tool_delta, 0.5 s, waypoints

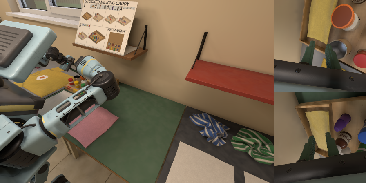R -267 468 830, 16 76 63, -39 63 -67, 26. L -448 466 935, 47 76 45, -39 63 -67, 26. Base. Camera 607, 3 57 82, 100 -5 0

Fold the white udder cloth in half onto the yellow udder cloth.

R482595427467505505503 L509595426467495495503
